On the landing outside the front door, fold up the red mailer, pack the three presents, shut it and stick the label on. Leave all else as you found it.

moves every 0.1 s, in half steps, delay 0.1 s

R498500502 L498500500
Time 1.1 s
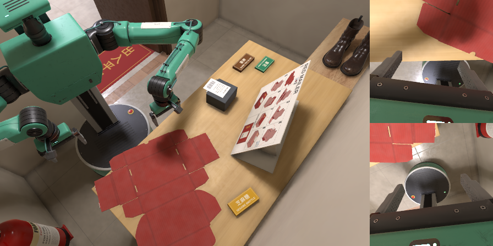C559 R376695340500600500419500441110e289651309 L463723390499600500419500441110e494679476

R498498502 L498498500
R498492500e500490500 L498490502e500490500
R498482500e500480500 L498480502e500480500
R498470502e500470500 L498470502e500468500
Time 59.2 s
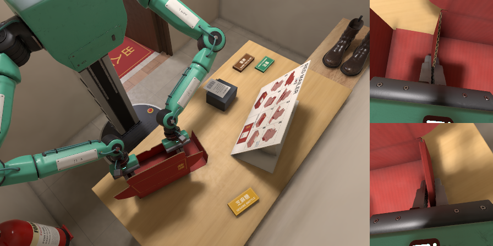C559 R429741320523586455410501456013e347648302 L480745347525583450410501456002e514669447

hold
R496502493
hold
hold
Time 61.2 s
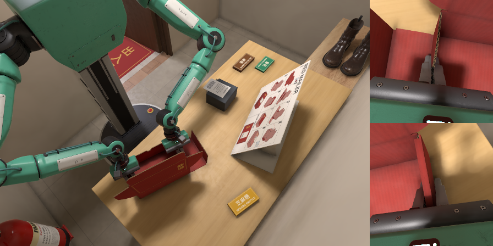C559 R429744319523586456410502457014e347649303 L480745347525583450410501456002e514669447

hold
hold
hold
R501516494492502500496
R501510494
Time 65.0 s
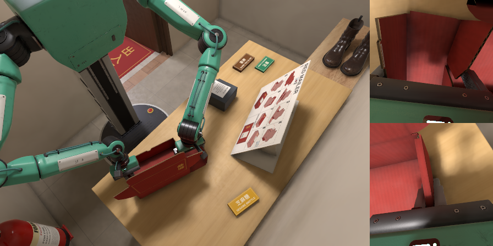C559 R428744319523586455410501456009e347649303 L486748355495600498410494457110e514662439

L482504493
L487504495
L487502497
hold
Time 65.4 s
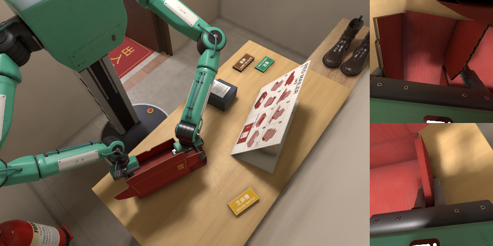C559 R428744319522587455410501456009e347649303 L485749354496600498410496457110e513662438

hold
L489494498
L489486498497502505500
L489476496494502511500
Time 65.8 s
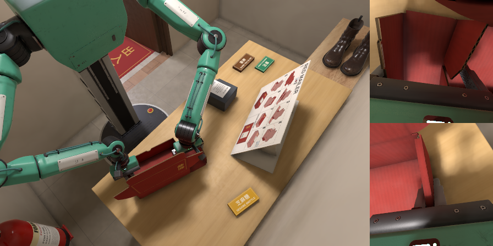C559 R428744319522587455410501456009e347649303 L485747354496600498410495457110e514661438

L487466497492500518500
L483460495489500525500
L478456494485502528500
L474454491484502532500
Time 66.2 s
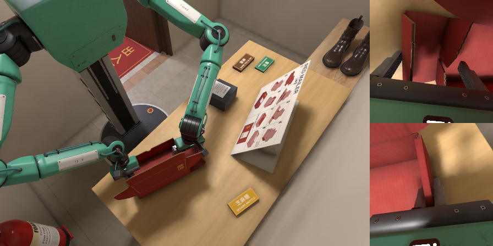C559 R428744319522586455410501457009e347649303 L484741354485599492411483458110e516661442

L469454490485502534500e512504530
L469460488485500534500
L471462488485500534500
L474466491485500534500
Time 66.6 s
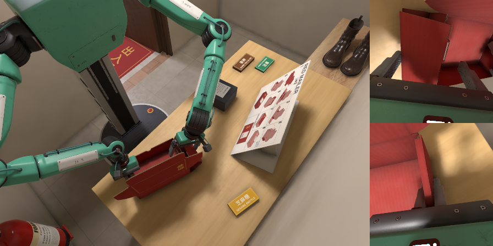C559 R428744319522586455410501457009e347649303 L479732352464592483417460461110e519661449

L476472491484502532479
L480486492490500520500
L484500493496500509465
L486510493
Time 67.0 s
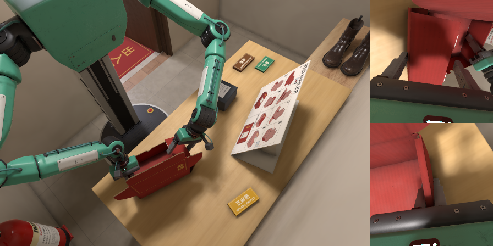C559 R428744319523586455410501457009e347649303 L475727350448582476426443465070e518666453

L489514494500500498497
L493518495502500489500
L498518498504498479496
L500518498504498473500
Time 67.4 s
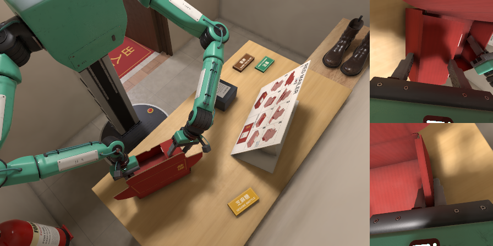C559 R428744319522586455410501457009e347649303 L473730349453585476423447464063e517666451

L500518498506498472497
L500518498506500472500e497478468
L502518498506500472496e495480468
L504520497503498473500e494484473
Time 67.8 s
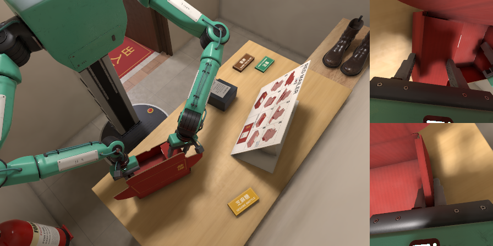C559 R428744319522586455410501457009e347649303 L473733348471593480414465462056e517662446

L503520495501496473497
L505520495499496474500
L505520495499496474496
L505522497499496474500
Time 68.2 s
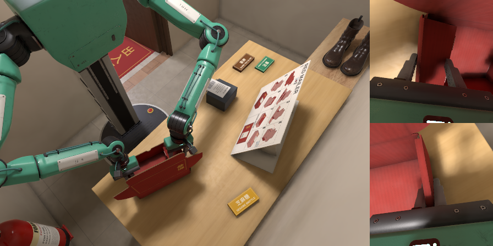C559 R428744319522586455410501457009e347649303 L475737347490597480410482460050e516660441

L505520497497498474492
L507520494491498477500
L509522494486498480492
L511522496482498483500
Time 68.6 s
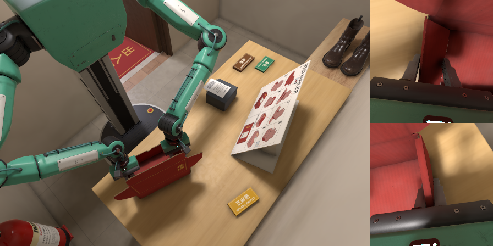C559 R428744319522586455410501457009e347649303 L476740346509596474409497458035e514661438

L511522496480498484483
L518514496479498486500
R504510497 L515512495475500489490
L519510494478500490490e507512523
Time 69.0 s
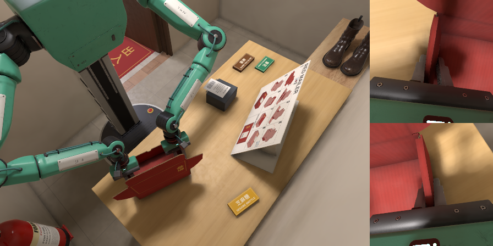C559 R428744319522586454410500457009e348649303 L479742346519591462410500457018e514663440

L519504494482500492492
L515504495489500494500
hold
hold
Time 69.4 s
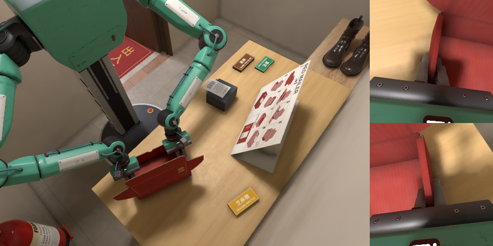C559 R428744319521586454409500458009e348649303 L480743345522585452409500458011e515665444

hold
hold
L506502501
hold
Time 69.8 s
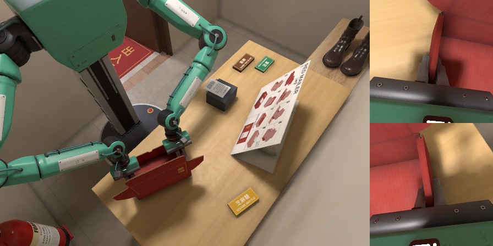C559 R428744319521586454409500458009e348649303 L481743345522585452409500458010e515665444

L506508501
L506514501
L506522501
L504528501
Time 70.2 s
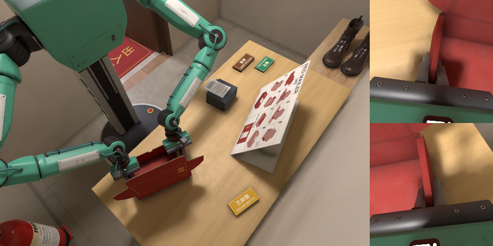C559 R428744319521586454409500458009e348649303 L481743344522584451409500458010e515666445

L504532501
L504536501
L504536499
L504534499500498498504
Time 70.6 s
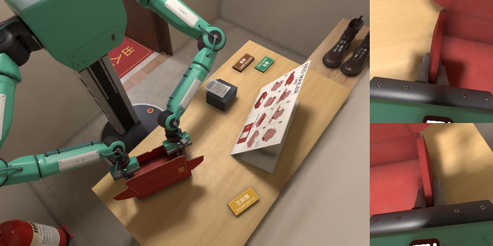C559 R428744319521586454409500458009e348649303 L481745345522585453410500457010e514666444

L504530499498500498500
hold
hold
R500504500493496497510 L506516499495498495509
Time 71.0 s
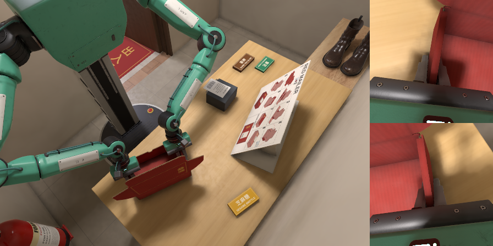C559 R428744319521586454409500458009e348649303 L480746345521586454409499458014e514666444

R500498500493496497525 L506506499495498495520
R500492500 L505496497e502498502
R496484503496500499515 L502484502495500497513e506488501
R490452519504500501500 L492452518504500501500e517470505
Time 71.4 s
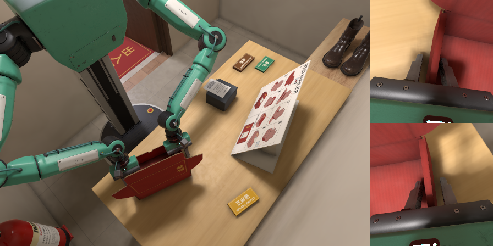C559 R428742319522586453410500457047e347649303 L481744345522585453409500458046e515665444

R481418539515500505513 L481418539514500507513e528452508
R476402550520500510500 L476400550520500510500e532442506
R478408550520500510500 L476406550520500510500e527444503
R486442531514500507500 L484442532513500505500
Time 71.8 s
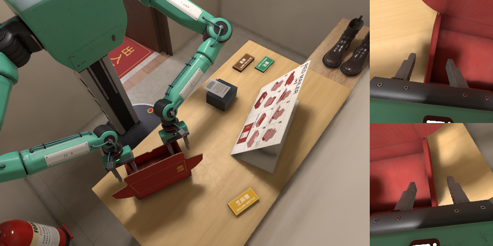C559 R425726326518591463410501457060e343641301 L477728352518591462409500457059e520657445

R494480511 L493478514507500503500
R498500502
hold
hold
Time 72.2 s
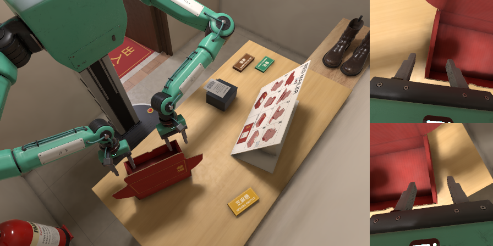C559 R424721328516593467410501457060e342637300 L476723354516593466410500457059e522653445

hold
hold
R501504504
hold
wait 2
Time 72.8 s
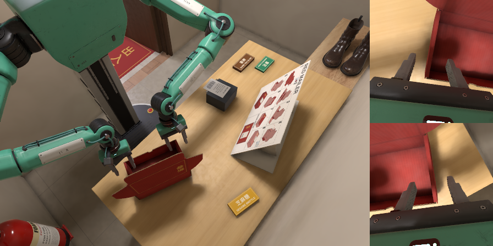C559 R424721329516593467410501457060e342637300 L476723354516593466410500457059e522653445

R505484536 L470486531
R512468569 L441470561
R516460589e568506502 L426460577e506498511
R518462588e577504505 L428462576e503498504
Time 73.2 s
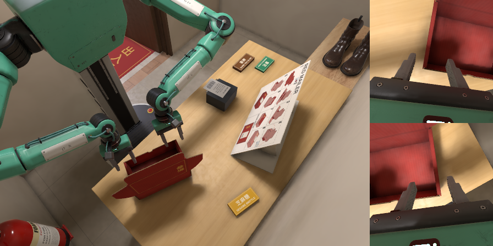C559 R425718335517593467410501457060e346638300 L470720360516593466410500457059e522653447

R518462586e579506508 L428462574e500500498
R516464578e576510513 L431466570e494504493
R509478551e549508510 L454478546
R503494522e519502502
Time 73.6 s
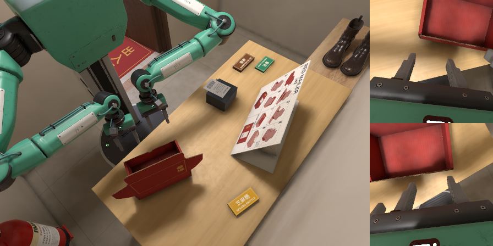C559 R429709354516593467410501457060e364640302 L454711377516593466409500458059e522653446

L496502503
hold
hold
hold
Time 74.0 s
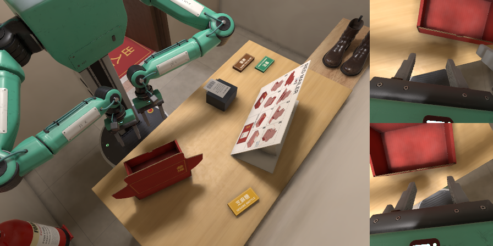C559 R429709355516593467410501457060e365640302 L453710378516593466410500457059e522653446

B503499497
B513497487
B527493474
L501504496500500500500 B538490462
R501504494 B544488456
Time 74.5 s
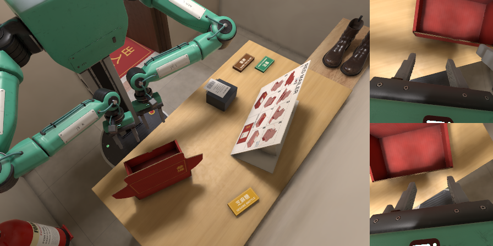C559 R428709347515593466408500462060e359640294 L453710368514593465408500462059e526653428

B546488454
B542488458
B532491467
B519495480
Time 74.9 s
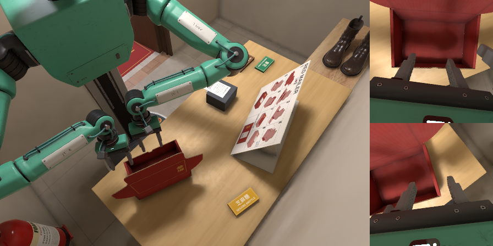C559 R423709324510593465403501474060e349639282 L451711342510593464403500474059e530654396

hold
hold
L501500504
hold
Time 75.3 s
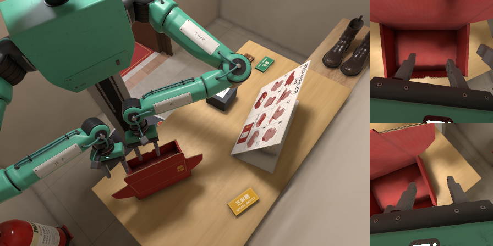C559 R421709321509593464403501476060e347639281 L449710338509593464403500476059e530654392

hold
hold
hold
R460500484511500502500 L540504516504512497509
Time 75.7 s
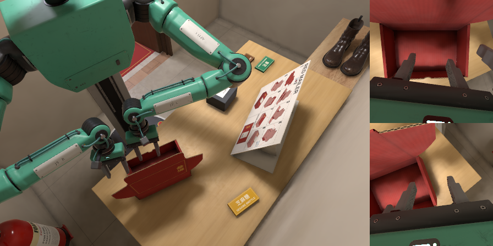C559 R421709321509593464403501476060e347639281 L449710338509593464403500476059e530654392

R419500462520500506500 L583510528509524494518
R398498452526500507500e342456516 L603510536511528494500e570448592
R398496454526500507500e351454529 L601510536511530494509e562446591
R400498453526500507500e357458540 L603510536511530494500e552448591
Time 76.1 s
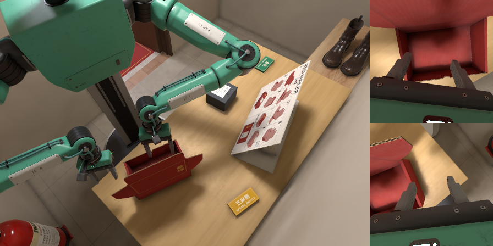C559 R406708313506597478403500476060e319632285 L466712343507594468400504492086e543644409

R400498453526500507500e369464550 L603510536513530493509
R400498453526502507500e383468555 L603508536513528493500
R408496458524502505500 L603510536511528494509
R441498473513500503500 L605510531511530494500
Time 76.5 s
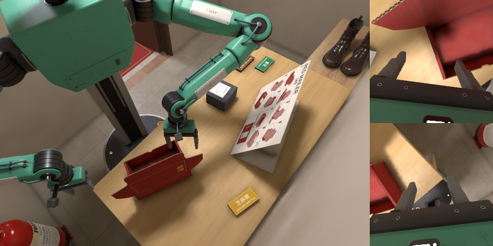C559 R388708304502600494403500476060e298626293 L485713349505596474401508511096e549637423

R478500490505500503500 L605510523513530493505
R498502500500500502500 L600512500513532493500
L592512473511534496500
L574510444512534498500e499480464
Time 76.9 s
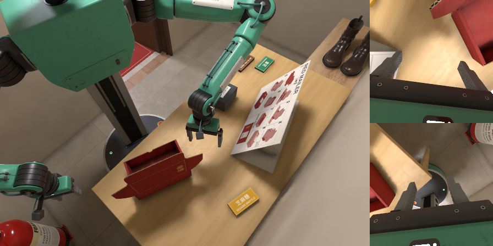C559 R380707301500600500403500476060e291625298 L506715353504598481406510533109e553631436

L561508422510532498500
L553508409510530498500
R500500500 L550508408510530498500
L549508410508530498500
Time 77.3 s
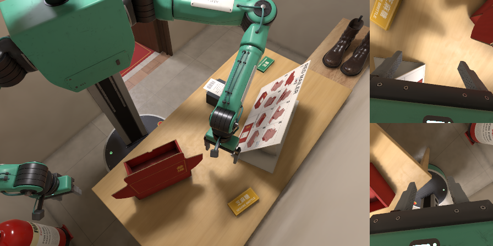C559 R380707301500600500403500476060e291625298 L522718336501599489418507557109e550629421

L549510410508530498500e470510412
L551510410508530498500e465508409
L550508408508530498500
L551508410510528498500
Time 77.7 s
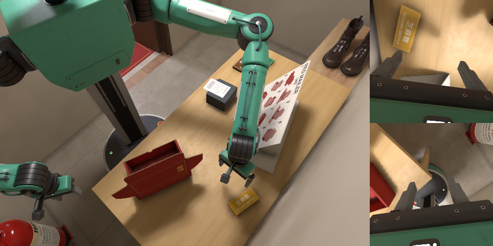C559 R380707301500600500403500476060e291625298 L531719319499600494431504572109e545630407

L548506415508526498500
L530506447504518499500
hold
hold
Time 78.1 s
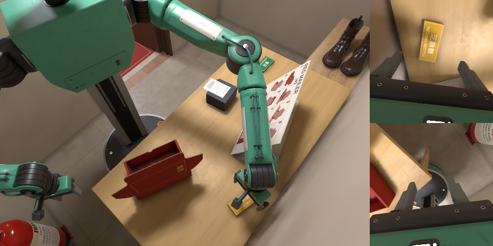C559 R380707300500600500403500476060e291625298 L541721302499600500445499584109e534635389

hold
L500538502500500498487
L500572502500500498475e480536482
L499592504e474546481
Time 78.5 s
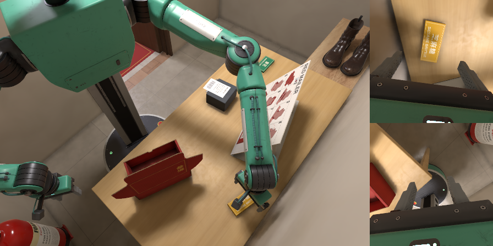C559 R380707301500600500403500476060e291625298 L541723302500600500445500584106e534636389

L501584504500500498496
L499574504
L500556502
L498546500
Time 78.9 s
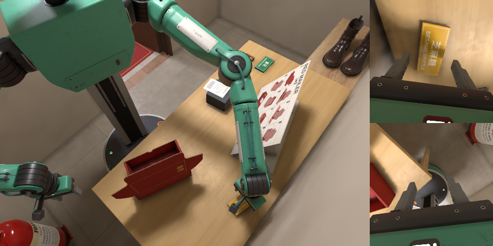C559 R380707301500600500403500476060e291625298 L541740302501600500445500584081e528646386

L498540502
L498526502
L500510502498500498497
hold
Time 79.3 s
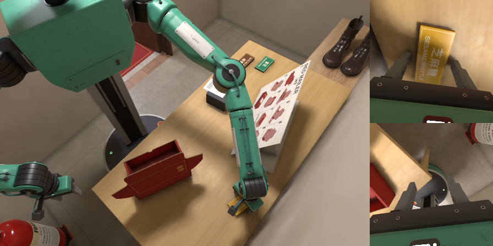C559 R380707301500600500403500476060e291625298 L541748302501600500445500584081e524651384

L501500504500500500487
L500500502
hold
hold
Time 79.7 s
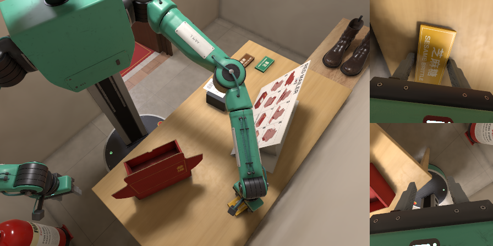C559 R380707301500600500403500476060e291625298 L541748302501600500445501584065e525652384

L498500502500500500486
hold
L500500502
hold
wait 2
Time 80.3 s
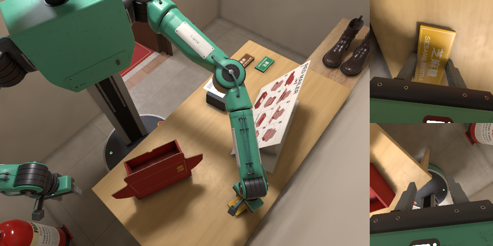C559 R380707301500600500403500476060e291625298 L541748302501600500445501584054e524652384

L498456502
L499412504e541440520
L500386510500502500500e549422529
L493394524
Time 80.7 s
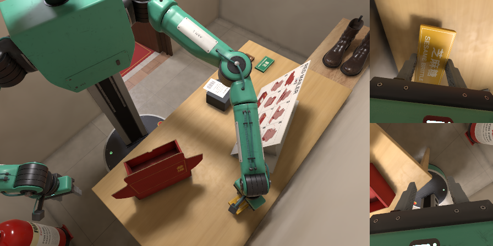C559 R380707301500600500403500476060e291625298 L541734303501600500446501584054e531642388

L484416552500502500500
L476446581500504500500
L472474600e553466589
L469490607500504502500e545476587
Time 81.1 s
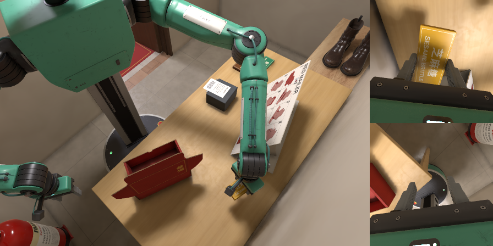C559 R380707301500600500403500476060e291625298 L537722317502600499447501585054e543632403

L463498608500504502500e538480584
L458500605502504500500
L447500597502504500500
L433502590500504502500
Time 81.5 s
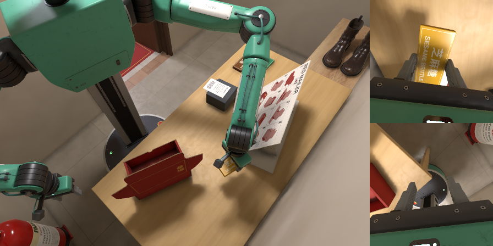C559 R380707301500600500403500476060e291625298 L530721336502600500450501586054e549629416

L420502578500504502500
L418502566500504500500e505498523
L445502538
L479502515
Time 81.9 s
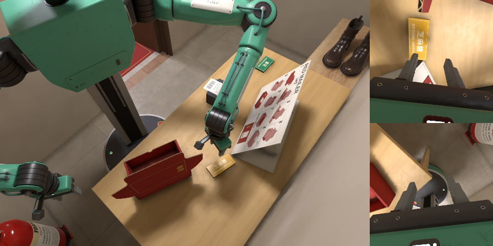C559 R380707301500600500403500476060e291625298 L514721351501600499452501588051e551629426

hold
hold
L519518472500494502525
L536540446500490502532
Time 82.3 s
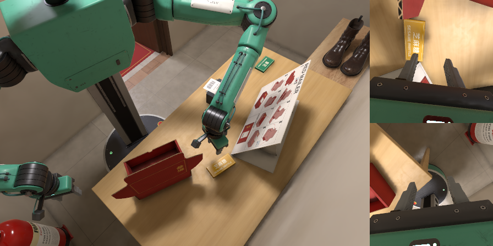C559 R380707301500600500403500476060e291625298 L515722349501600499451501587052e551629425

L534566446500490502500
L521582465500494502507
L511582485e483540469
L504572497e487530478
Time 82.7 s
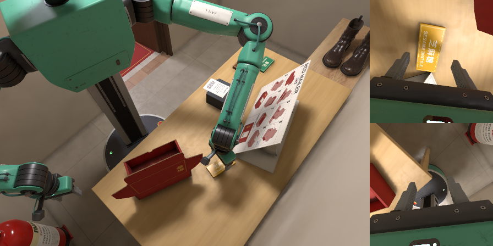C559 R380707301500600500403500476060e291625298 L520736341499600501447499585081e548636418

L500562500
L498554500
L498532500
L500512502500500498497
